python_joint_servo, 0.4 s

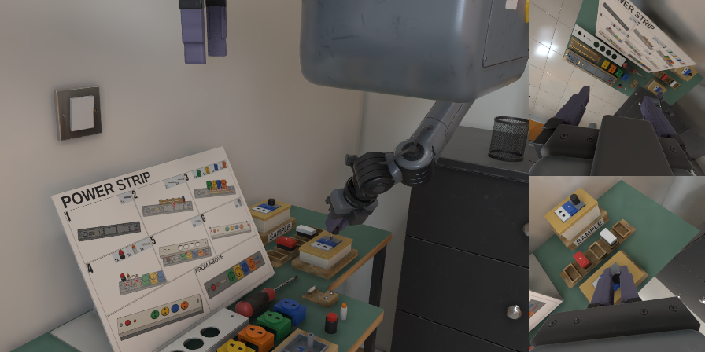R joints 0 71 -76 116 42 -58 -97, 288 -414 92, 52 -35 -78, -56 -83 0, 17. L joints 130 13 -103 122 -62 32 -134, 323 -7 490, -2 -5 -100, 39 -92 3, 94. Torso joints 691. Base. Camera -194 589 549, 54 -79 -30, -82 -57 4
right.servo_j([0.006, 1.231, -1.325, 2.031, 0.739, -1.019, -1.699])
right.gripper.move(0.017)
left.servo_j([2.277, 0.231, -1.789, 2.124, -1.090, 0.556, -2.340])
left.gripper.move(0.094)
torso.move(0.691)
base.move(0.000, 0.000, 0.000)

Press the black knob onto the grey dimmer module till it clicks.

right.servo_j([0.005, 1.219, -1.325, 2.011, 0.733, -1.011, -1.692])
right.gripper.move(0.000)
